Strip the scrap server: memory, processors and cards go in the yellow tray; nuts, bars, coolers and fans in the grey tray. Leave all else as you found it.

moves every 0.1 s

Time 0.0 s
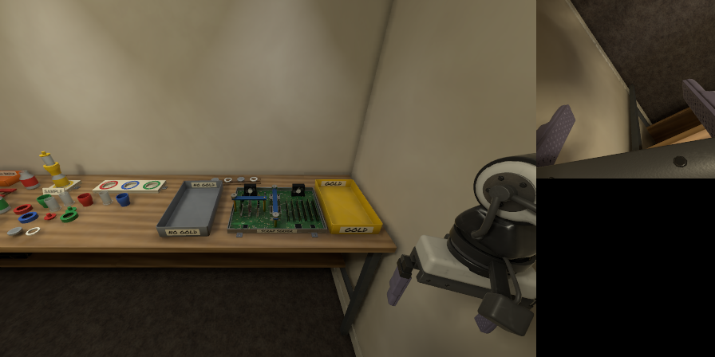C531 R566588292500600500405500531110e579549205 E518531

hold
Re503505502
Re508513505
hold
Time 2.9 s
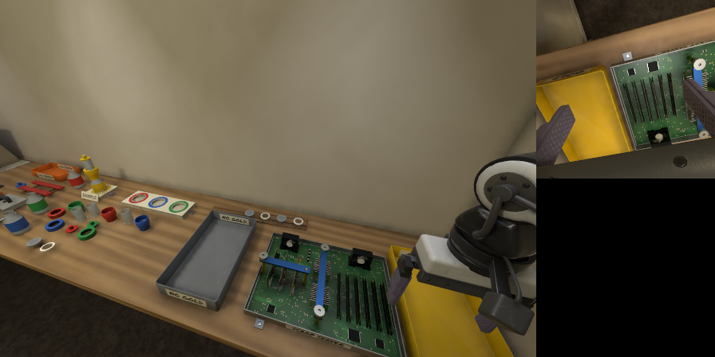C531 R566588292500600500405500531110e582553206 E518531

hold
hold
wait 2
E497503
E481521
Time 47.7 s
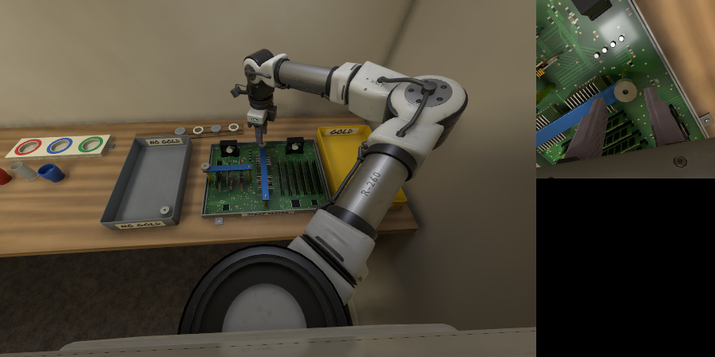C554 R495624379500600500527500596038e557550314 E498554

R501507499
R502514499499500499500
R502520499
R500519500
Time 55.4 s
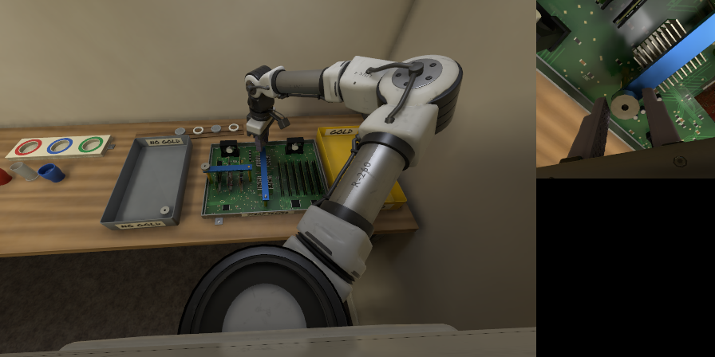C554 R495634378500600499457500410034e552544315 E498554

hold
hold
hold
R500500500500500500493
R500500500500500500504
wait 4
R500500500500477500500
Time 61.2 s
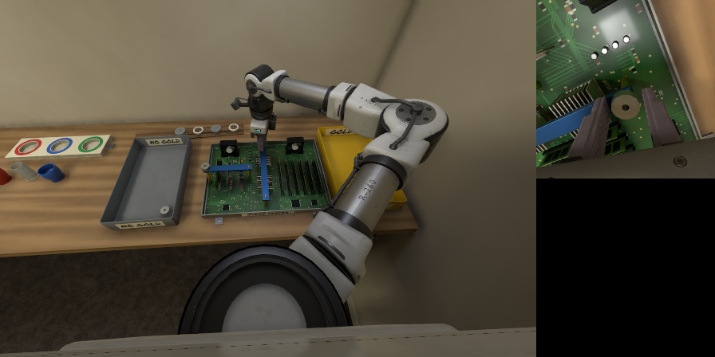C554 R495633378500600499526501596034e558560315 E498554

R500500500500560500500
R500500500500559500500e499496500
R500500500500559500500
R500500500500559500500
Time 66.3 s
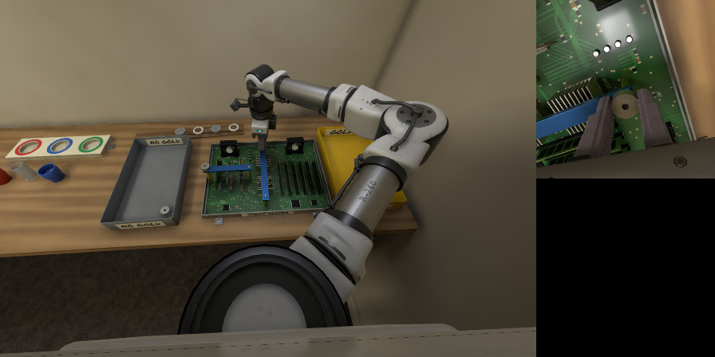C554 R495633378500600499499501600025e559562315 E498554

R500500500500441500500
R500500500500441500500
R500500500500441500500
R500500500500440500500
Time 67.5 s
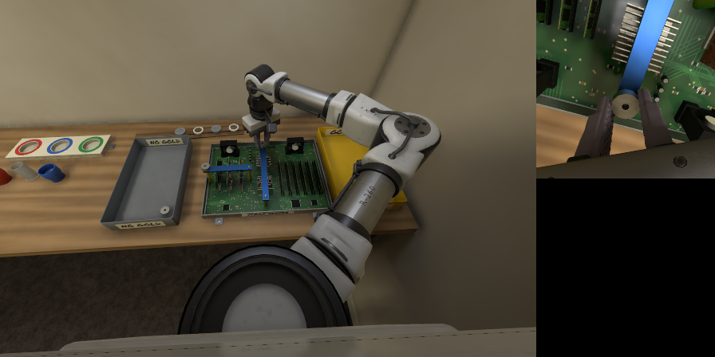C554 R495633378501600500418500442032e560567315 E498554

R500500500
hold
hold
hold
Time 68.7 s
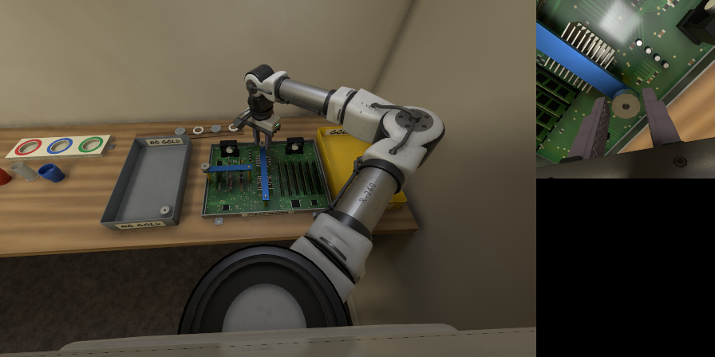C554 R495633378501600499424501565034e559564315 E498554

R500500500500559500500
R500500500500559500500e500496499
R500500500500560500500
R500500500500560500500
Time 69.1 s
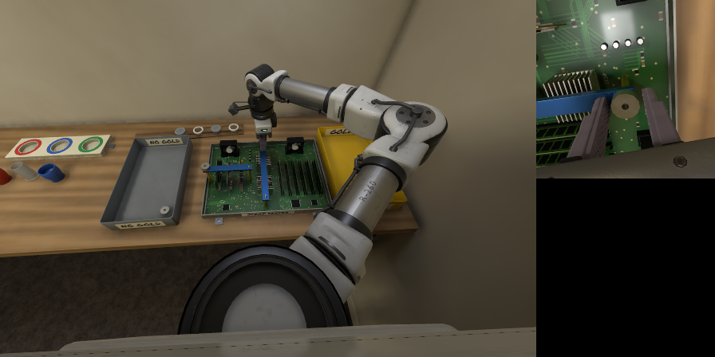C554 R495633378500600499496501600034e559561315 E498554

R500499500500559500500
R499499500501559500500
R499500500500559500500e499495500
R500500500500560500500
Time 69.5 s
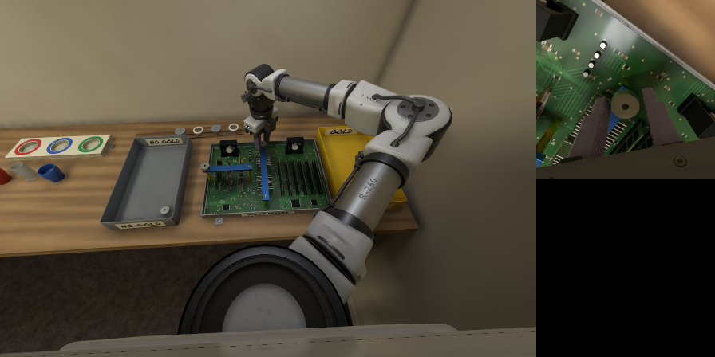C554 R495633378500600499570500571034e558558315 E498554

R500500500500560500500
R500500500500560499500
R500500499500559500500
R500500500500559500500
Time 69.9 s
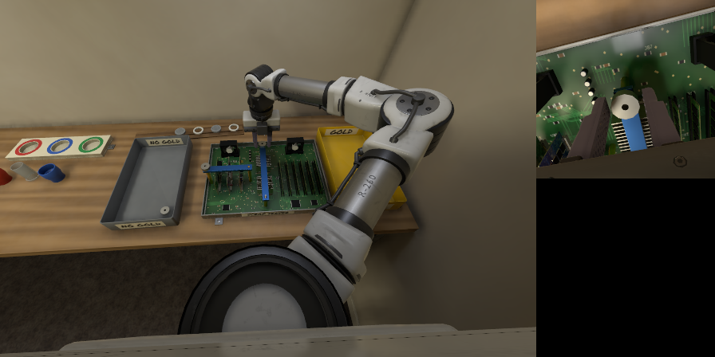C554 R495633378501600499600499496034e557555315 E498554

R500500500500559500500
R499500500500560500500
R499499500500560500500e496491500
R500500499500559500500
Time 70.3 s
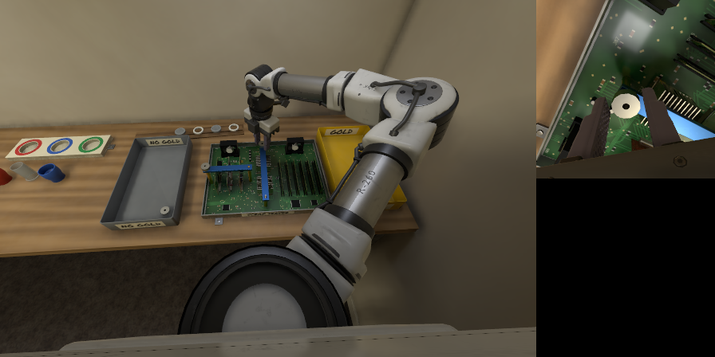C554 R495633378500600499565499424034e556551315 E498554

R501500500500559500500
R500500500500560500500
R500500500500560500500
R500499500500556500500e495491500
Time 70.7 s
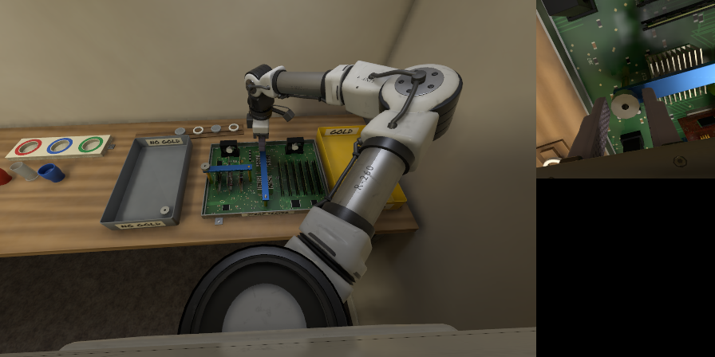C554 R495633378500600500489500401034e554546315 E498554

R500500500500536500500
R499500500500515500500
hold
R500500500500500500485
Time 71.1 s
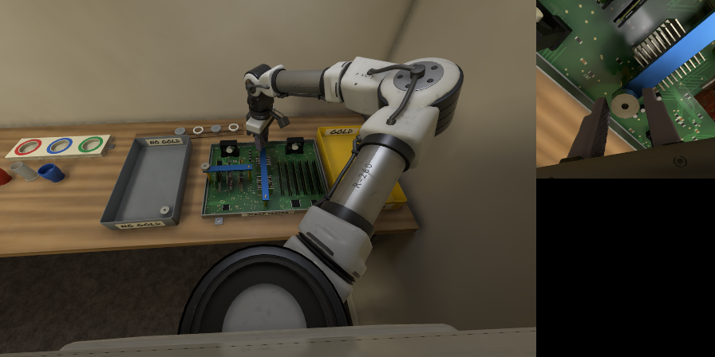C554 R495633378501600500458500409034e553545315 E498554

hold
hold
hold
hold
hold
hold
R500500500500500500493
R500500500500500500504
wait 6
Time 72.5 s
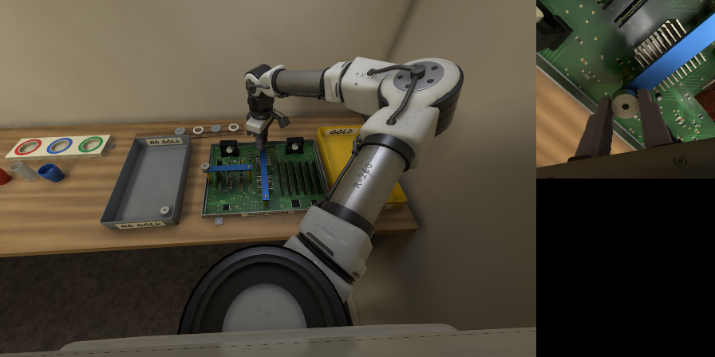C554 R495633378501600500458500409025e553545315 E498554

R500500500500477500500
R500500500500454500500
R500500500500442500500
R500500500500441500500
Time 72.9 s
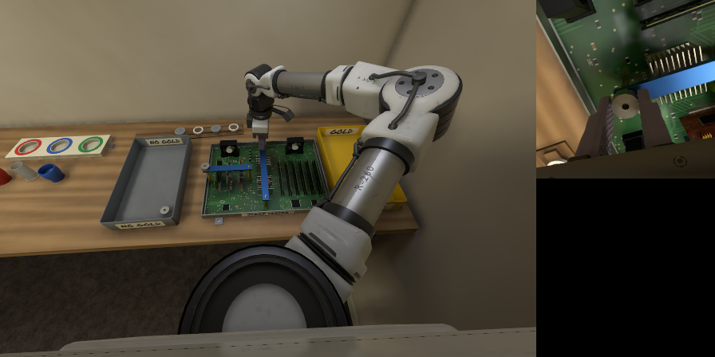C554 R495633378501600500506500400025e554548315 E498554

R500500500500440500500
R500500500500440500500
R500500500500441500500
R500500500500441500500
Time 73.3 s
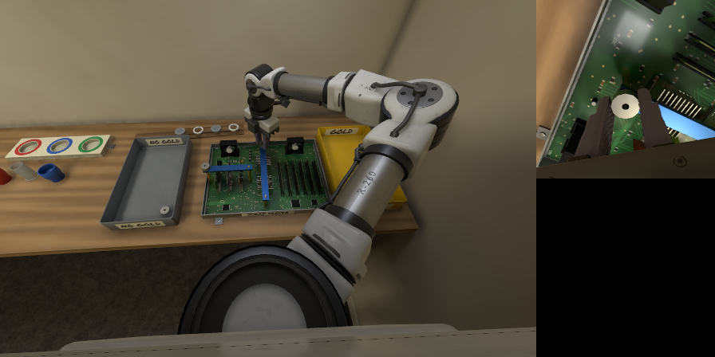C554 R495633378500600500577499436025e556552315 E498554

R500500500500440500500
R500500500500440500500
R500500500500440500500
R500500500500441500500
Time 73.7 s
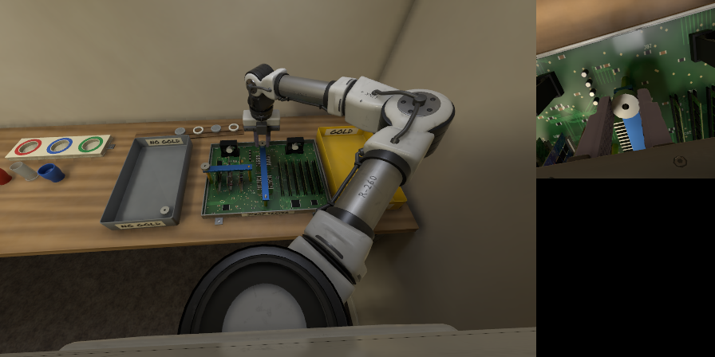C554 R495633378500600499599500514025e558556315 E498554

R500500500500440500500
R500500500500440500500
R500500500500440500500
R500500500500441500500
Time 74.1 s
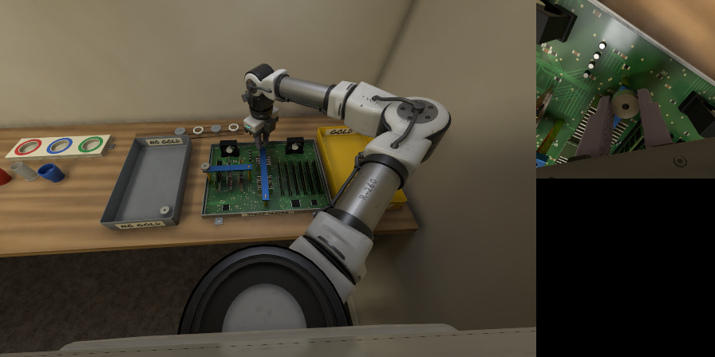C554 R495633378500600499557500582025e558560315 E498554

R500500500500441500500
R500500500500441500500
R500500500500440500500
R500500500500440500500
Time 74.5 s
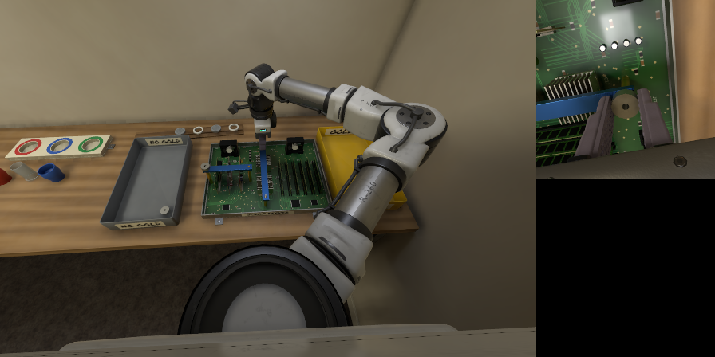C554 R495633378501600499479501598025e559562315 E498554

R500500500500440500500
R500500500500440500500
R500500500500440500500
R500500500500441500500
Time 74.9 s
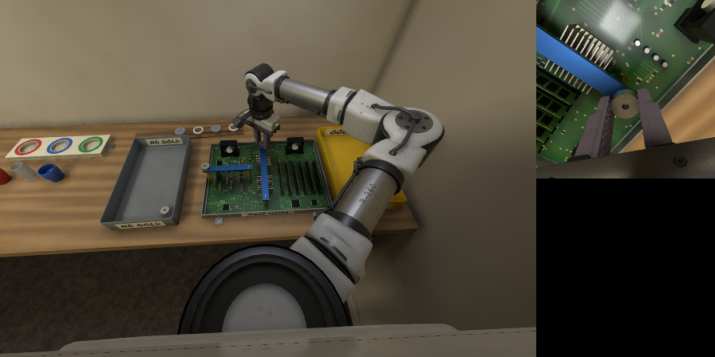C554 R495633378501600499414501551025e559565315 E498554

R501500500500441500500
R501500500500440500500
R501500500500440500500
R500500500500444500510
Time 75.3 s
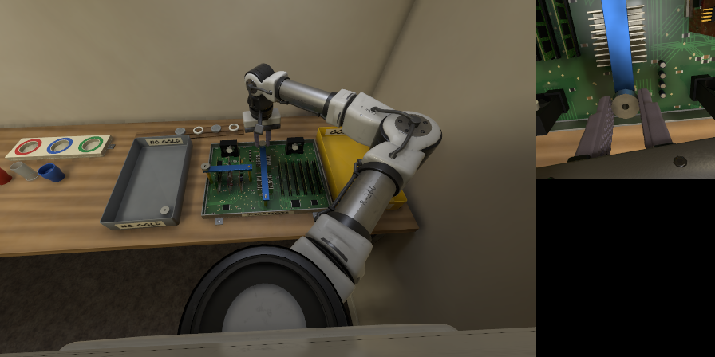C554 R495633378501600500404501471025e560567315 E498554

R500500500500464500509
R501500500500485500500
hold
hold
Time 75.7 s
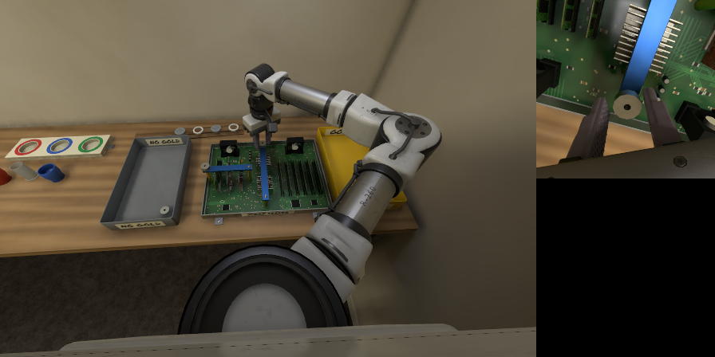C554 R495633378501600500418500442034e560567315 E498554

hold
hold
hold
R499500500500522500500
R499500500500545500500
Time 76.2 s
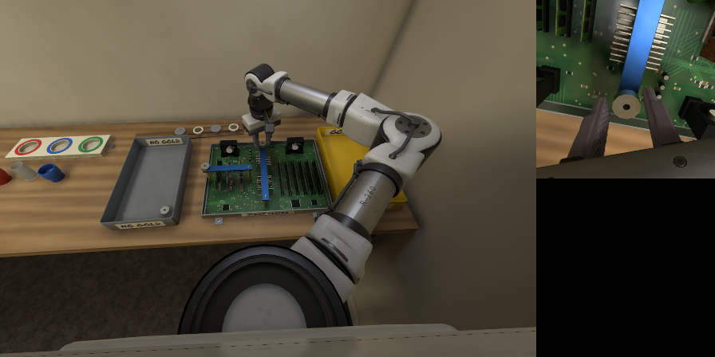C554 R495633378501600500409501458034e560567315 E498554

R500500500500559500500
R500500500500560500500
R500500500500559500500
R500500500500559500500
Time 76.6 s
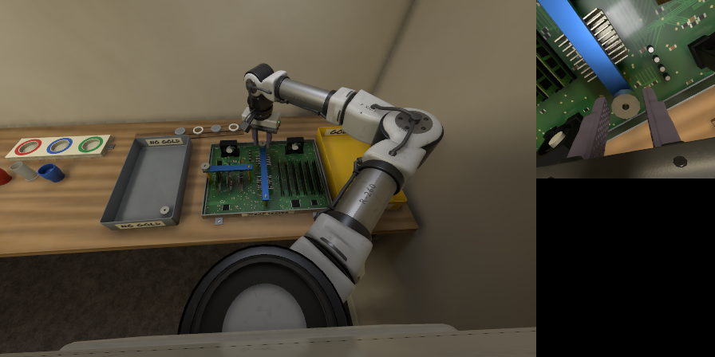C554 R495633378501600499408501538034e559565315 E498554

R500500500500560500500
R500500500500560500500
R500500500500559500500
R500500500500559500500
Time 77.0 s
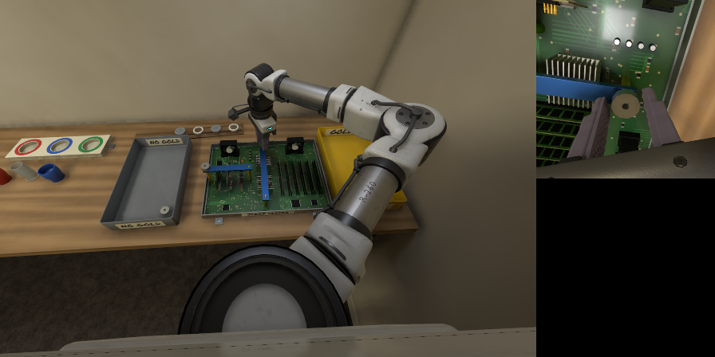C554 R495633378501600499465501594034e559562315 E498554

R500500500501559500500e501499499
R500500500501560500500
R500500500500560500500
R500500500500560500500
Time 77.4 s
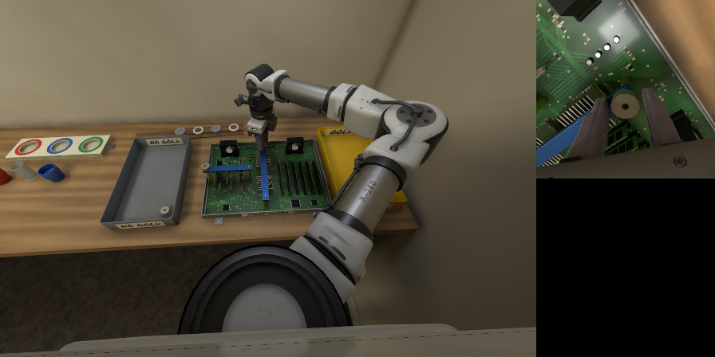C554 R495633378501600499545501589034e559561315 E498554

R500500500500559500500
R500500500500559500500
R500500500500559500500
R500500500500560500500
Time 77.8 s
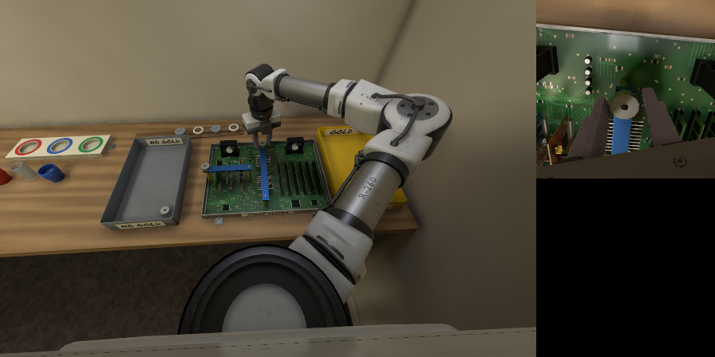C554 R495633378501600499596500528034e558558315 E498554

R499500500500560500500
R500500500500559500500
R500500500500559500500
R500500500500559500500
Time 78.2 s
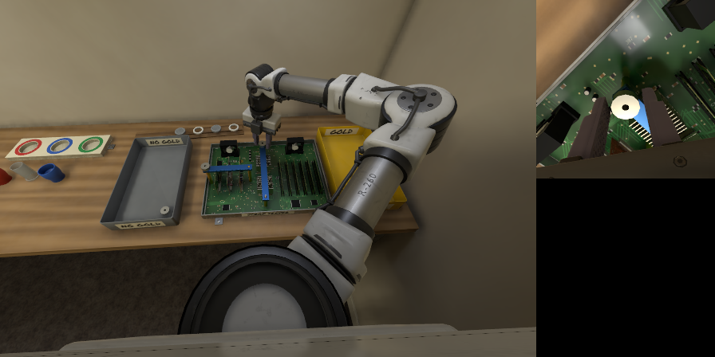C554 R495633378500600499586499448034e557554315 E498554

R500500500500560500500
R499500500500560500500
R500500499500559500500
R500500500500559500500e495492501
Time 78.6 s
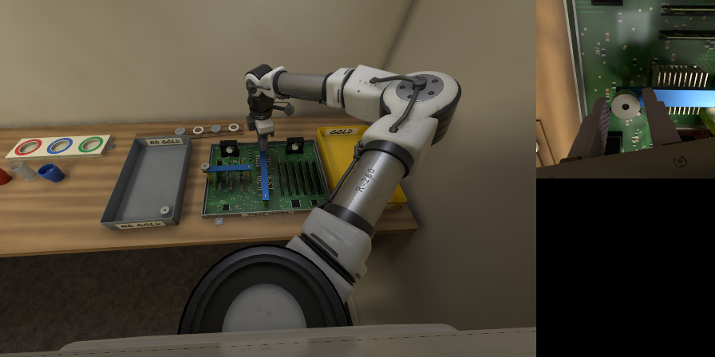C554 R495633378500600500521500402034e555549315 E498554

R500500500500559500500
R500500500500556500500
R500499500500537500500
R500500500
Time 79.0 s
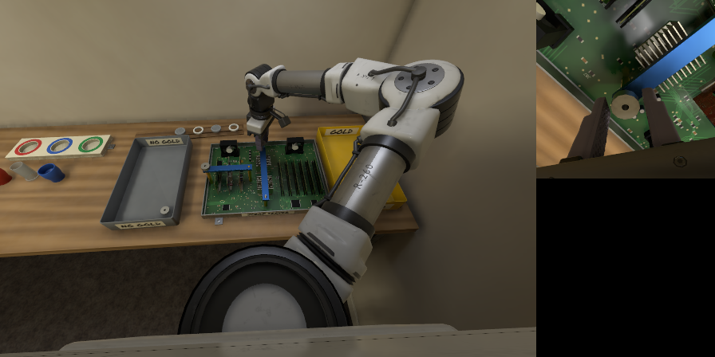C554 R495633378501600500459500409034e553545315 E498554

hold
R500500500500500500485
R500500500
hold
hold
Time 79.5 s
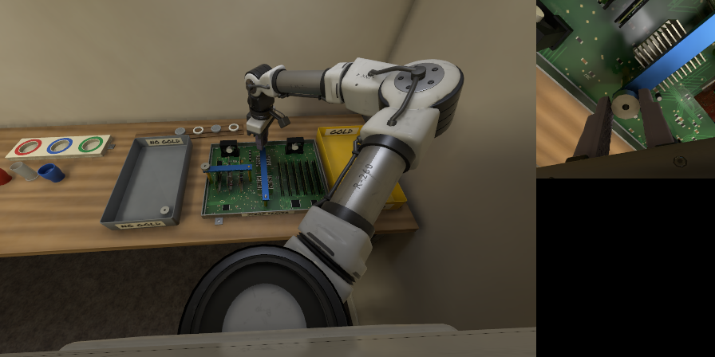C554 R495633378501600500458500409026e553545315 E498554

hold
hold
R500500500500500500493
R500500500500500500504
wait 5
R500500500500477500500
R500500500500454500500
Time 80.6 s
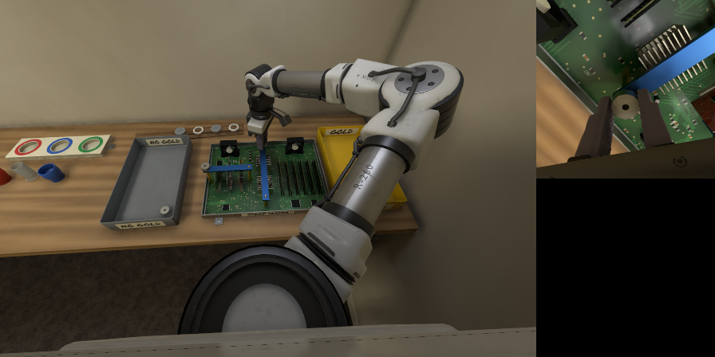C554 R495633378500600500477500403025e553546315 E498554

R500500500500441500500
R500500500500441500500
R500499500500441500500
R500499500500441500500
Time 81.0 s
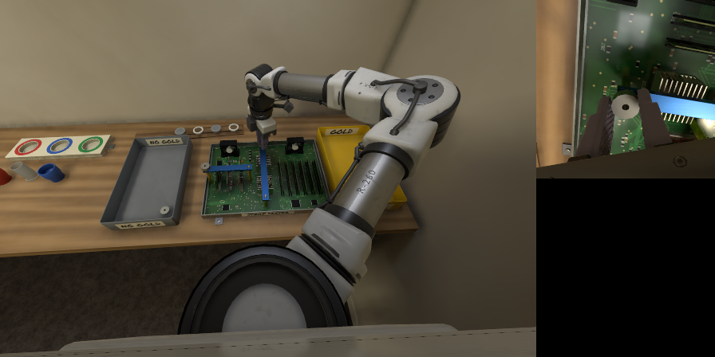C554 R495633378500600499555499416025e556551315 E498554

R500499500500440500500
R500499500500440500500
R500499500500440500500
R500499500500441500500
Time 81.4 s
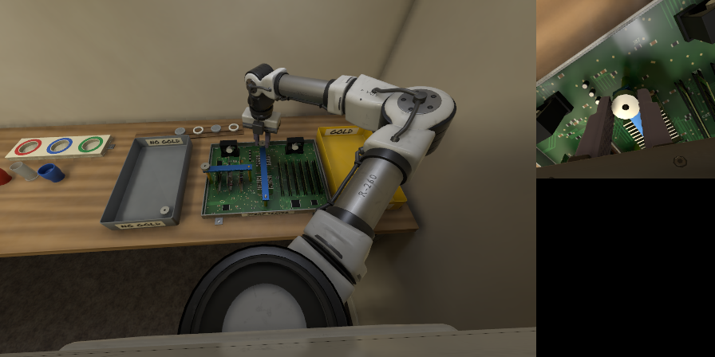C554 R495633378500600499599500484025e557555315 E498554

R500499500500441500500
R500499500500440500500
R500498500500440500500
R500498500500440500500
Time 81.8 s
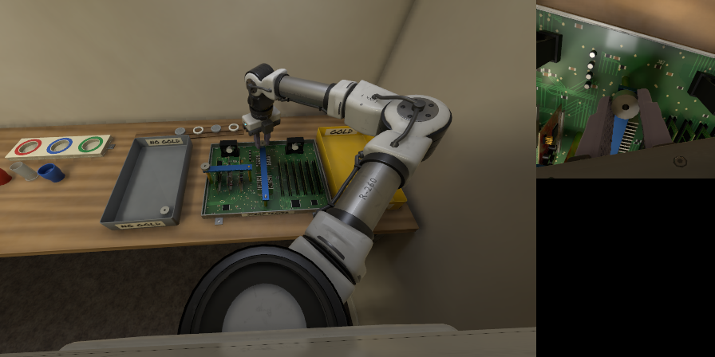C554 R495633378500600499579500561025e558558315 E498554

R500498500500441500500
R500498500500441500500
R500498500500440500500
R501498500500440500500
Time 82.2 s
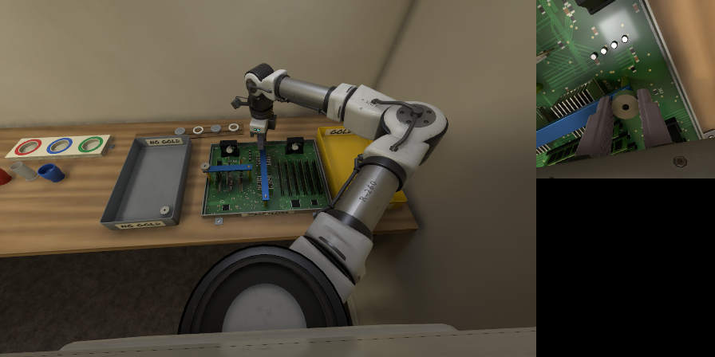C554 R495633378501600499509501600025e559561315 E498554

R501498500500440500500
R501498500500441500500
R500497500500441500500
R500497500500441500500
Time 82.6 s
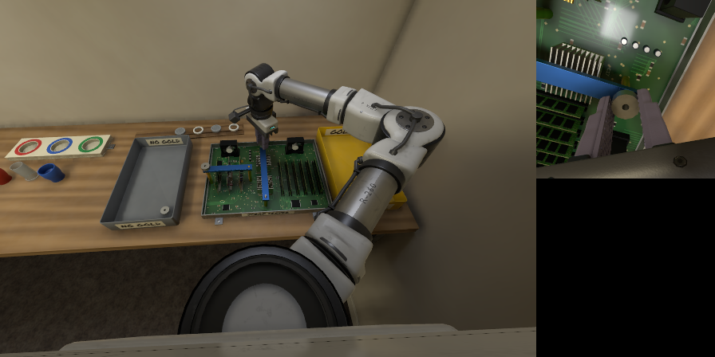C555 R495633378501600499433501575025e559564315 E498554

R500497500500440500500
R501497500500440500500
R501497500500440500500
R501497500500440500500
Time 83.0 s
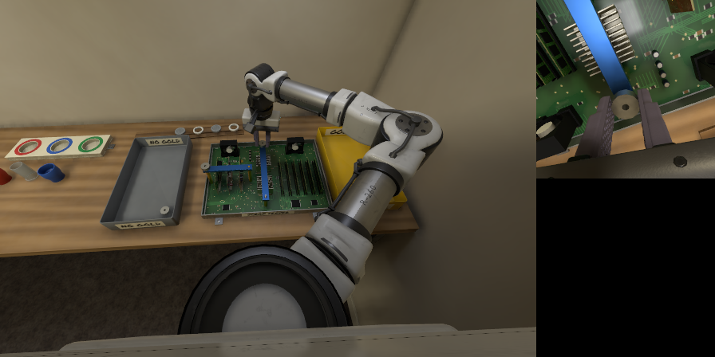C555 R495633378501600499400501501025e560566315 E498554

R501497500500441500500
R500497500500444500500
R500497500500463500500
hold
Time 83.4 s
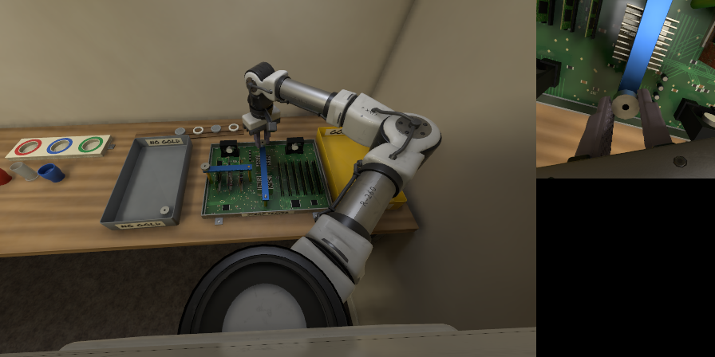C554 R495632378500600500418500442025e560567315 E498554

hold
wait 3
R500500499
hold
hold
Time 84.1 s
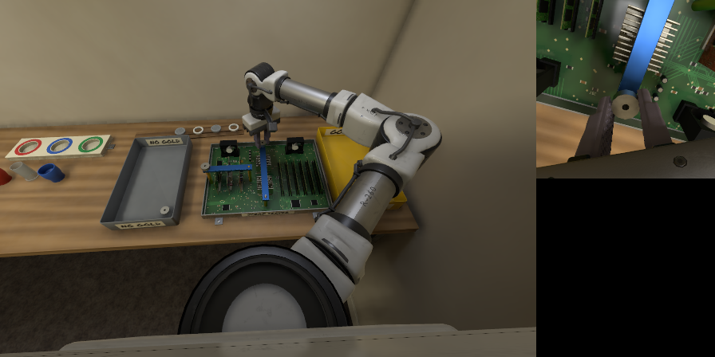C554 R495632378500600500418500442025e560567315 E498554

hold
R500491500500500500490
R498483498
R489475492500505500500
R478473485499511500500
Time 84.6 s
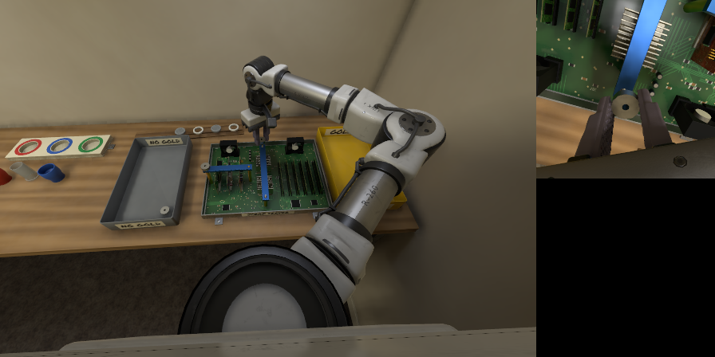C554 R494626377500600500417500444025e560564315 E498554

R465479477499517500500
R457488471500519500500
R451495467500520500500
R451497467499520500500
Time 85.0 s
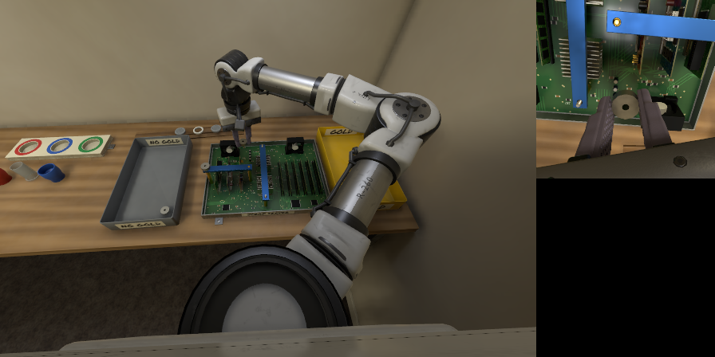C554 R478620366501600500406501466025e554559318 E498554

R451499467499520500500
R451499466499520501500
R451499466500520501500
R451499467500520501500
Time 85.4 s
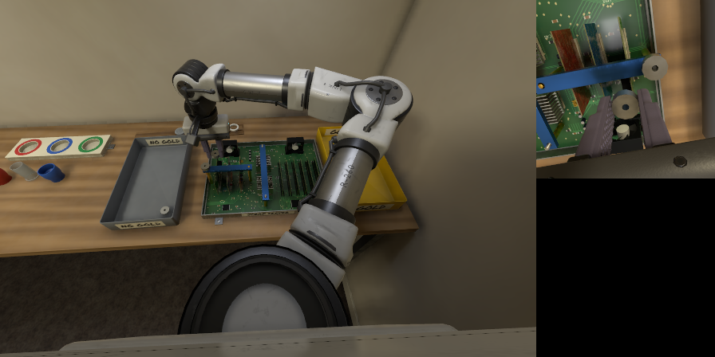C554 R458620353500600499400500493025e544555325 E498554

R451499467500520500500
R451499467500520500500
R451498467500521500500
R451499467499521501500
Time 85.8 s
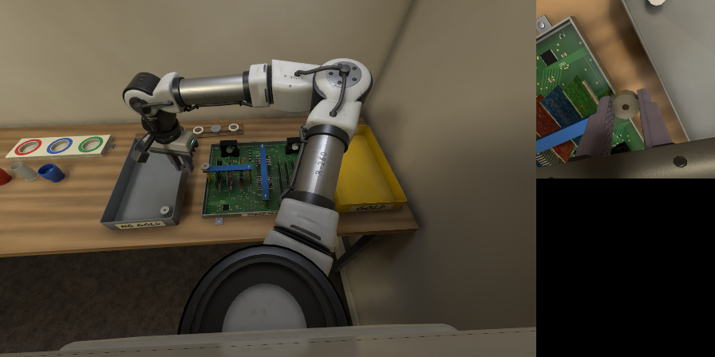C554 R438619340500600499402501521025e528552331 E498554

R451501467499520501500
R452506467500520500500
R454514469500520500500
R458523472500520501500
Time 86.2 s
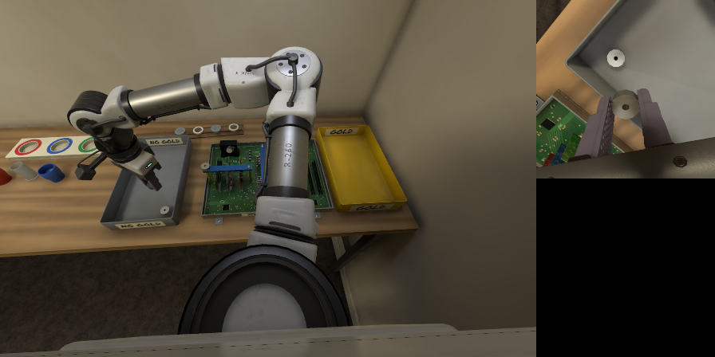C554 R419622326500600499412501547025e508550335 E498554

R468537479500520501500
R479546486500520500500
R490547494500517500500
R497540498500513501500
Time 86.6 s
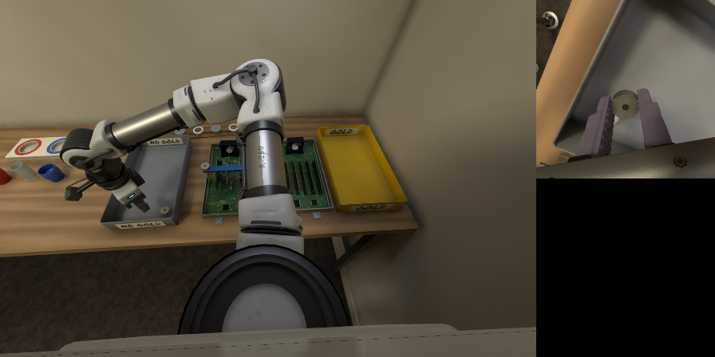C554 R409638320500600499427501569025e496556337 E498554

R500528500500507501500
R501517500500503500510
R500507500500500500507
hold
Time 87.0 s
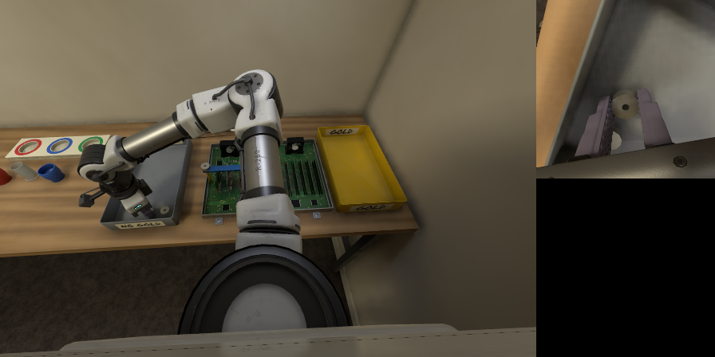C554 R409647320500600499432501573026e495560337 E498554

hold
hold
hold
hold
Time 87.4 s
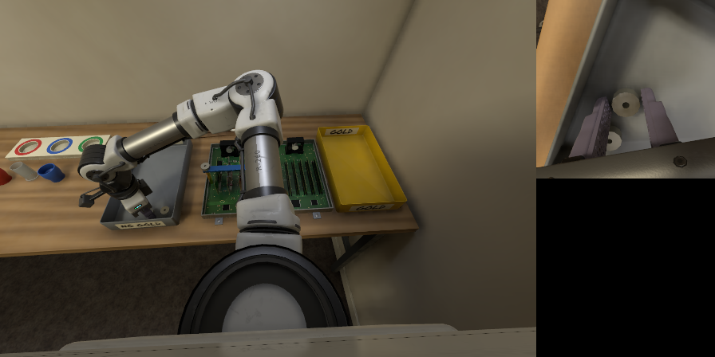C554 R409647320500600499432500573032e495560337 E498554

R500491501
R502482502500501500500
R510475507500506500500
R520474513500511500503
